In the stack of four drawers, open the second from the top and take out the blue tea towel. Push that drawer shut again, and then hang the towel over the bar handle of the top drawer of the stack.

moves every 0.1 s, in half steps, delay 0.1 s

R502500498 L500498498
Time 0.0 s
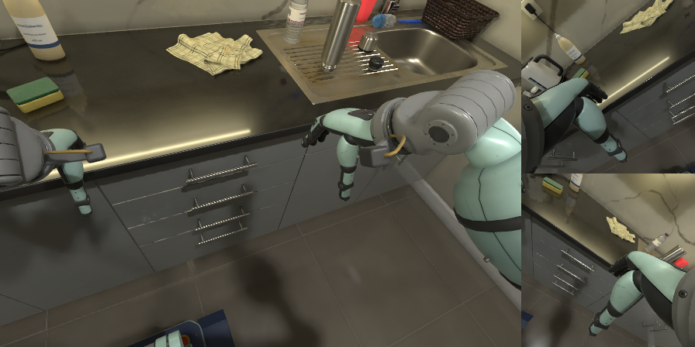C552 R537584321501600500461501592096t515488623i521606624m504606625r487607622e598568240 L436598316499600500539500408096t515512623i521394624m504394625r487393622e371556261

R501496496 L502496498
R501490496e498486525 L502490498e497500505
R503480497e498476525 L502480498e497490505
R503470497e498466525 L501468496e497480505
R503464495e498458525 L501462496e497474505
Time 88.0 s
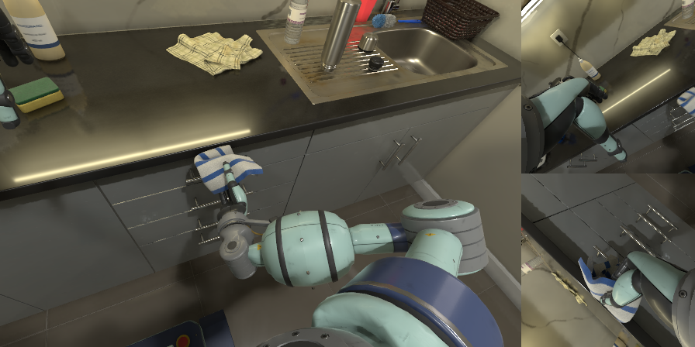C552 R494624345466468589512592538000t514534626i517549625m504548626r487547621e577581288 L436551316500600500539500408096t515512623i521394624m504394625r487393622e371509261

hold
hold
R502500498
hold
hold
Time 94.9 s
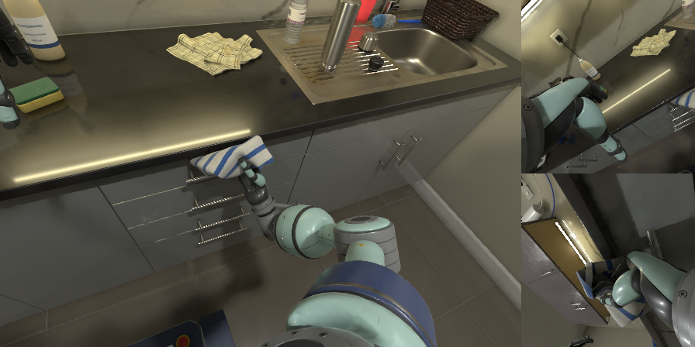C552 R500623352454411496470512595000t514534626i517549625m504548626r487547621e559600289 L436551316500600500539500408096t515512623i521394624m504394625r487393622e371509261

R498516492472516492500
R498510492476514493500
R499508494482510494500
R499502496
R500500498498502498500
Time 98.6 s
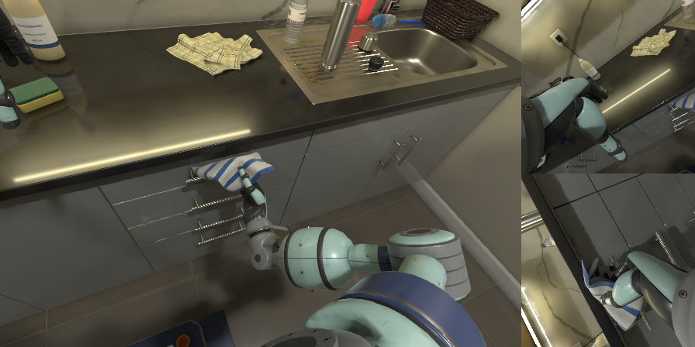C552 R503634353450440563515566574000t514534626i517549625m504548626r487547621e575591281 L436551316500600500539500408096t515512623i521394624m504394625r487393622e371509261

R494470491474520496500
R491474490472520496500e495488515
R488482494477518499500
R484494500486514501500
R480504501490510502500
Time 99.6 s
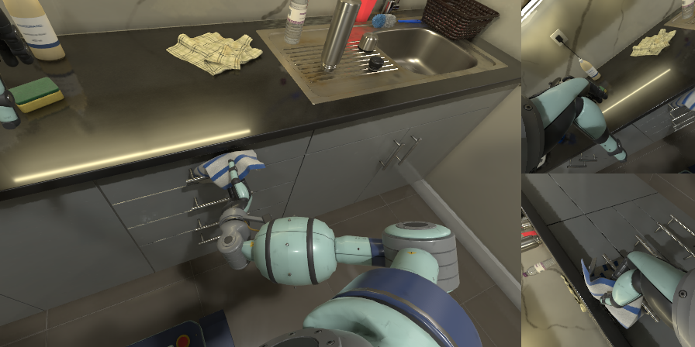C552 R496632355468463587529584546000t514534626i517549625m504548626r487547621e571593284 L436551316500600500539500408096t515512623i521394624m504394625r487393622e371509261

R490518502499500504500
R492514502
R496508499
hold
hold
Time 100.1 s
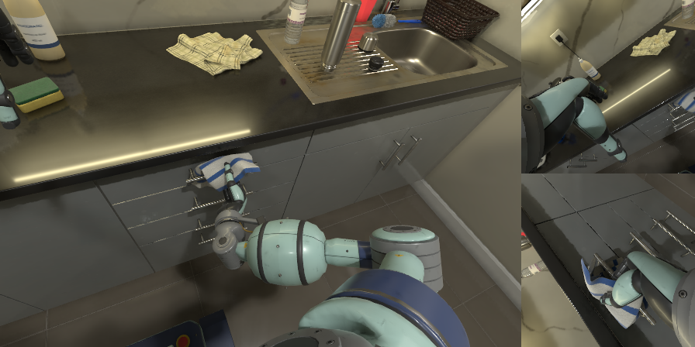C552 R494636355469462587527585546000t514534626i517549625m504548626r487547621e569595284 L436551316500600500539500408096t515512623i521394624m504394625r487393622e371509261

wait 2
R502498498500500502500
R502502498
R503508495503498503500
R502512491508494506500
R506518488512492508500
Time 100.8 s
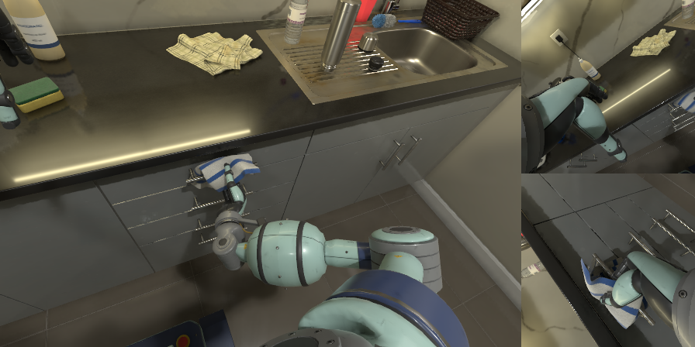C552 R494638355469460586524585548000t514534626i517549625m504548626r487547621e569596283 L436551316500600500539500408096t515512623i521394624m504394625r487393622e371509261

R506522488514492509500
R504524489515490511500
R503522493515490511500
R503522495517492511500
R503524497519492512500
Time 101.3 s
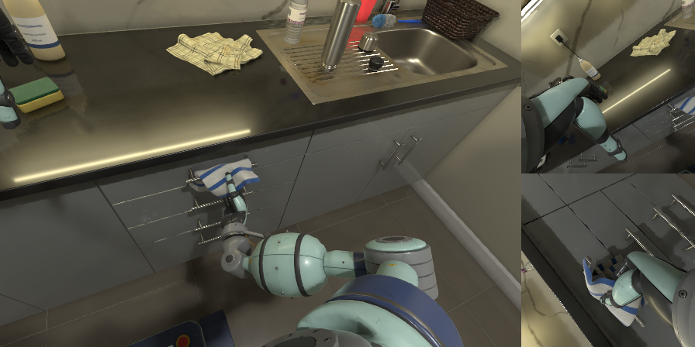C552 R494643352466446577512579560000t514534626i517549625m504548626r487547621e566601281 L436551316500600500539500408096t515512623i521394624m504394625r487393622e371509261

R502524498519490512500
R500522500519490510500
R500520502519490510500
R500518500519492510500
R500514500514494507500
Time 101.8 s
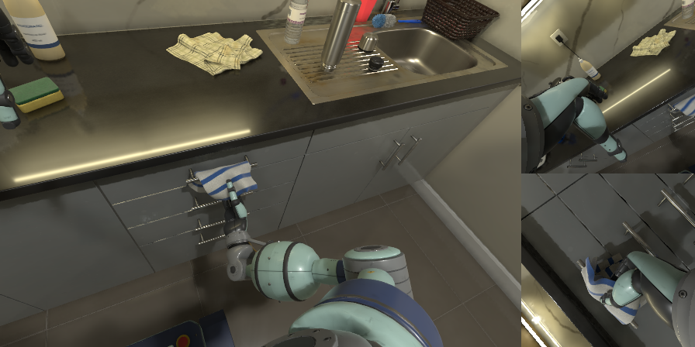C552 R494649352466431564499568573000t514534626i517549625m504548626r487547621e560606280 L436551316500600500539500408096t515512623i521394624m504394625r487393622e371509261

R500508498507496505500
hold
hold
hold
hold
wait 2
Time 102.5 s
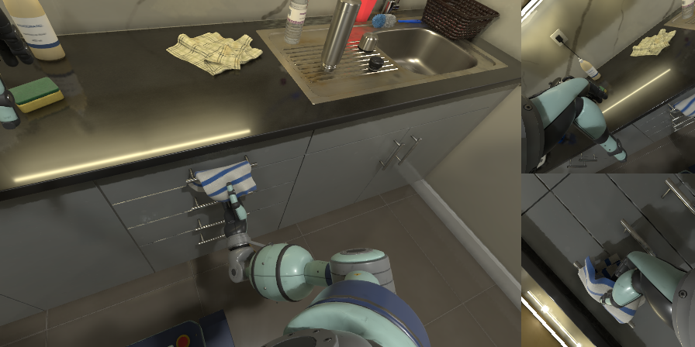C552 R494651352467426558494563577000t514534626i517549625m504548626r487547621e556609280 L436551316500600500539500408096t515512623i521394624m504394625r487393622e371509261

R500502500505500503500
R498506500508498506500
R497508503509496510500
R499510504509496514500
R497512503512496516500
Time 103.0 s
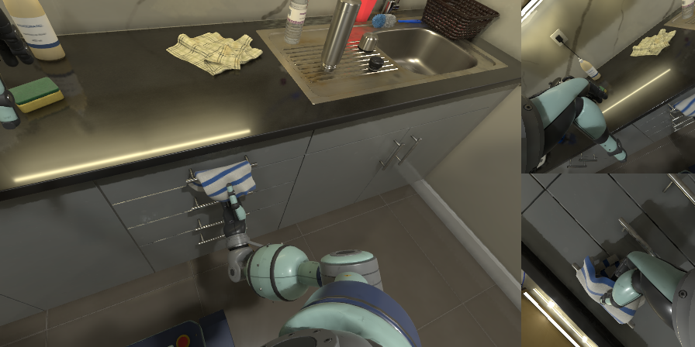C552 R494652353470421554489559580000t514534626i517549625m504548626r487547621e553611280 L436551316500600500539500408096t515512623i521394624m504394625r487393622e371509261

R497512503511496514500
R497508503509498510500
R498504500506498509500
hold
R502498498
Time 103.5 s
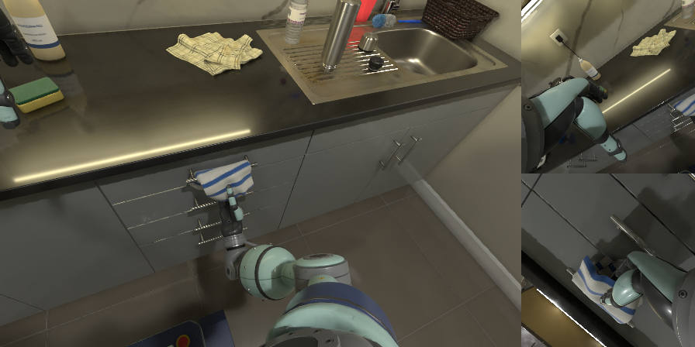C552 R493655354478414546481550584000t514534626i517549625m504548626r487547621e542617280 L436551316500600500539500408096t515512623i521394624m504394625r487393622e371509261

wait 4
Rt503522492i503490496m500497497r500504501
Rt502507497i503504500m500509500r500508500
Rt501495499i502515501m500516500r499516500
Rt500491499i500516500m501515499r500512500
Rt500490500i500515499m500511499r501509500
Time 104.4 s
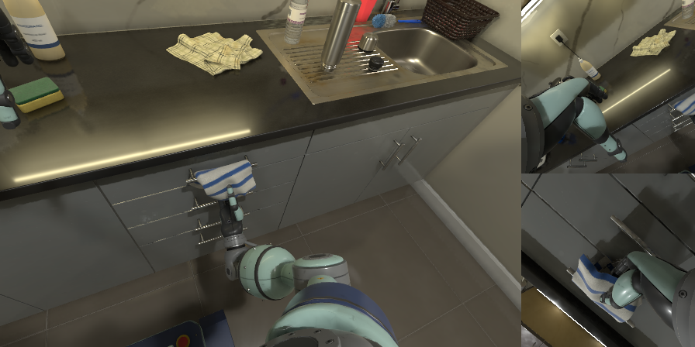C552 R493655354478414546481550584010t515534624i520558626m504560626r487559621e542617280 L436551316500600500539500408096t515512623i521394624m504394625r487393622e371509261

Rt500495500i500506500m500504500r501506500
Rt500499500i500501500
hold
hold
hold
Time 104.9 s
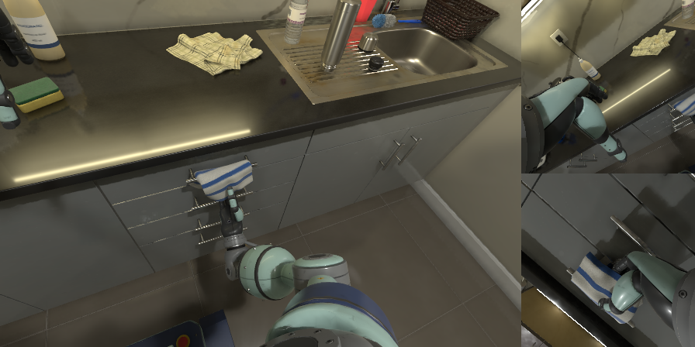C552 R493655354478414546481550584025t515527624i521567625m504567625r487567621e542617280 L436551316500600500539500408096t515512623i521394624m504394625r487393622e371509261

hold
R500496498
hold
hold
hold
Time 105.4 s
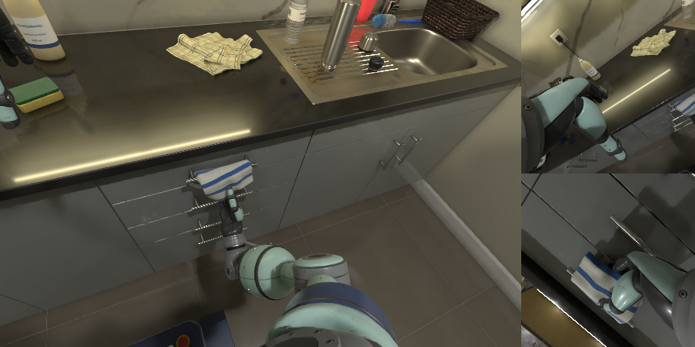C552 R493655354478414546481550584025t515527624i521567625m504567625r487567621e542617280 L436551316500600500539500408096t515512623i521394624m504394625r487393622e371509261

R499500496t500499500m500501500r500501500
R501504496498502498500t500498500i500501500m500502500r500502500
R501510496494502499500
R501512496491500498500
R499512496491500498500
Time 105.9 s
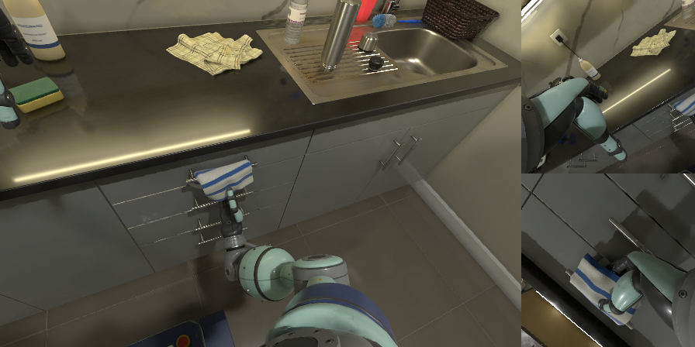C552 R493657354478415548482552583027t515526624i521567625m504568626r487569621e541617279 L436551316500600500539500408096t515512623i521394624m504394625r487393622e371509261

R502514498491500498500
R501514496492500500500
R501514496492502500500
R501512496491502498500
R501512496491500498500
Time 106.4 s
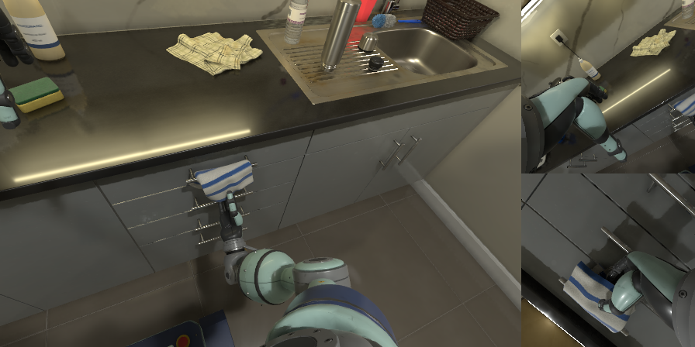C552 R493661353477420555483559579028t515525624i521568625m504568626r487569621e542617278 L436551316500600500539500408096t515512623i521394624m504394625r487393622e371509261

R503514493491500498500
R502514491491500498500
R504514491489502498500
R506514488490502500500
R505514487490500500500
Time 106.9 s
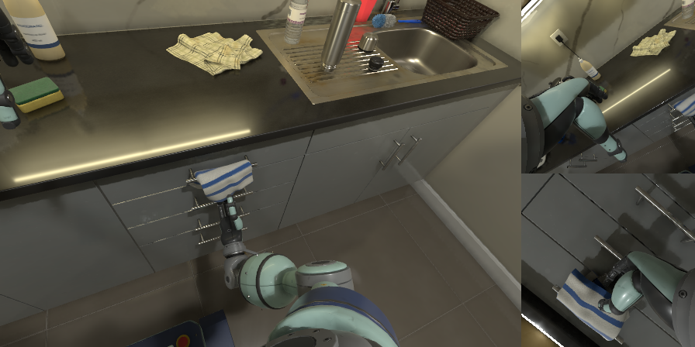C552 R493667352476426563485567573028t515525624i521568625m504568626r487569621e544618276 L436551316500600500539500408096t515512623i521394624m504394625r487393622e371509261

R504514489491500498500
R504510491493500497500
R503506493496500499500
R503502495
R501500496498500500500
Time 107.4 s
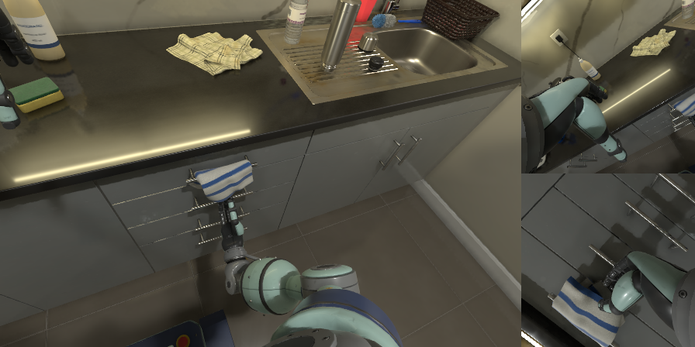C552 R494670350475430568486572568028t515525624i521568625m504568626r487569621e545618275 L436551316500600500539500408096t515512623i521394624m504394625r487393622e371509261

hold
hold
R504498489t500498500i500502500m500502500r500502500
R510500479498500500500t500495500i500506500m500505500r500505500
R516504470498500498500t500492500i500509500m500508500r500508500e506500499
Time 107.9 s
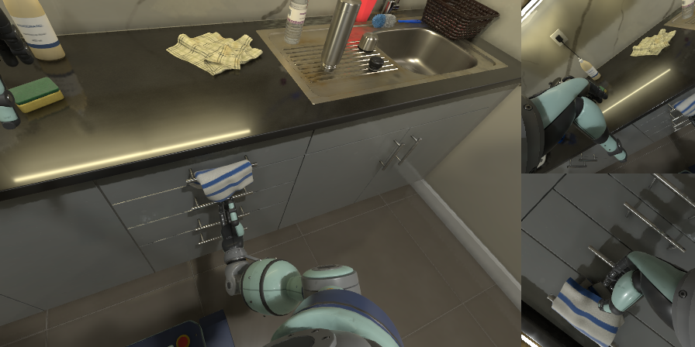C552 R495670349476431568486572568030t515524624i521569625m504570626r487570621e547617274 L436551316500600500539500408096t515512623i521394624m504394625r487393622e371509261

R522504462498500498500t500490500i500510500m500510500r500510500e512498497
R528500453496500499500t500489500i500510500m500511500r500511500
R537494444494500499500t500489500i500511500m500511500r500511500
R545488438494498501500t500488500i500511500m500511500r500511500
R551484435496496501500t500489500i500511500m500511500r500511500
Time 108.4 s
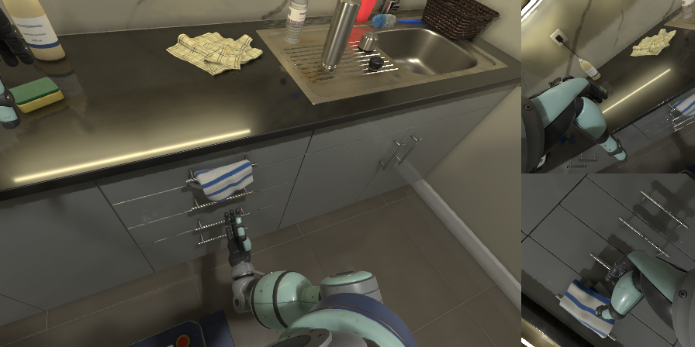C552 R503671337475435572486576564062t515509624i521585626m504586626r487586622e558614270 L436551316500600500539500408096t515512623i521394624m504394625r487393622e371509261

R554482432496496501500t500492500r500507500
R553480435494496501500
R543484447
R531488464498498500500
R518492479
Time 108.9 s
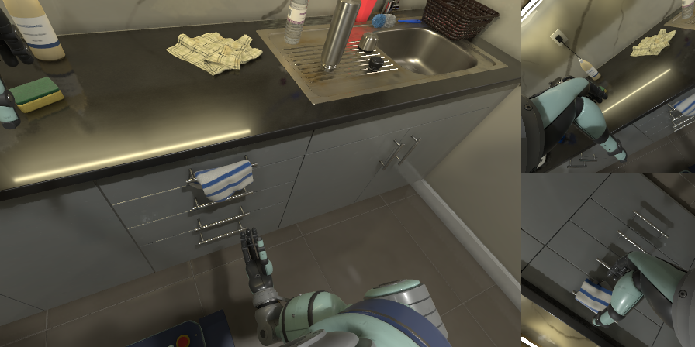C552 R515667321474438574484579559080t515499624i521594626m504595626r487595622e571606266 L436551316500600500539500408096t515512623i521394624m504394625r487393622e371509261

hold
hold
hold
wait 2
R500500500
R500502500
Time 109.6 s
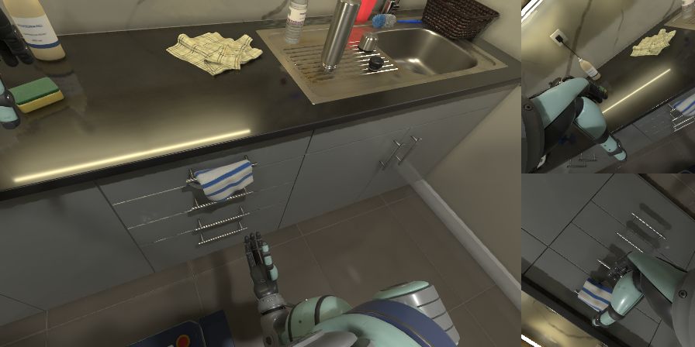C552 R517666320474439574483579559080t515499624i521594626m504595626r487595622e571606265 L436551316500600500539500408096t515512623i521394624m504394625r487393622e371509261

hold
hold
hold
hold
hold
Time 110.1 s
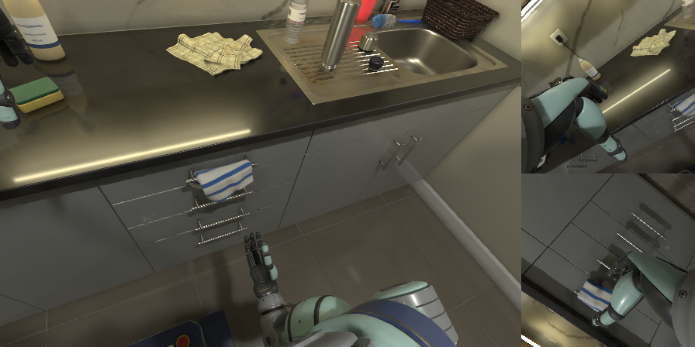C552 R517667320474439574483579559080t515499624i521594626m504595626r487595622e571606265 L436551316500600500539500408096t515512623i521394624m504394625r487393622e371509261

hold
hold
hold
hold
hold
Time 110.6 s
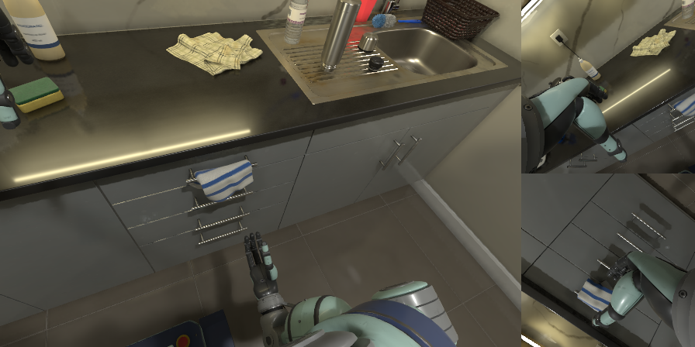C552 R517667320474439574483579559080t515499624i521594626m504595626r487595622e571606265 L436551316500600500539500408096t515512623i521394624m504394625r487393622e371509261

done
